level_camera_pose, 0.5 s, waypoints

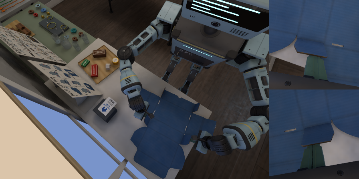R 60 857 181, 27 95 -13, -47 1 -88, 0. L 338 856 28, -29 95 15, 49 2 87, 0. Base. Camera 915, -1 92 40, 100 1 0
R515714295527595487453501412000 L585714257471595515549502587000 B500500500

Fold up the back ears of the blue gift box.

R527718289523597489453501412005 L572718264476596512549501587000
